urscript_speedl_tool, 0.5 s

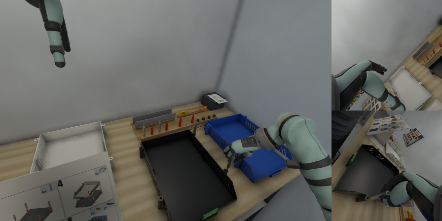R 259 415 336, 1 98 19, -99 -1 11, 5, tips 12 29 105, 18 48 106, 3 45 105. L -173 71 266, 0 100 -1, 44 0 -90, 81, tips 13 10 103, 18 -89 104, 3 -90 105. Base. Head -26 26. Camera 550, 4 56 83, 100 -6 0

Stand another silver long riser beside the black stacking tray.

speedl(in_tool([0.005, 0.001, 0.014, -0.01, 0.02, 0.00]), a=5) # right
rq_move(255) # right
set_thumb([0.000, 0.000, 0.000]) # right
set_index([0.000, 0.000, 0.000]) # right
set_middle([0.000, 0.000, 0.000]) # right
speedl(in_tool([0.000, 0.000, 0.000, 0.00, 0.00, 0.00]), a=5) # left
rq_move(0) # left
set_thumb([0.000, 0.000, 0.000]) # left
set_index([0.000, 0.000, 0.000]) # left
set_middle([0.000, 0.000, 0.000]) # left
set_base([0.000, 0.000, 0.000])
set_head([0.00, 0.00])
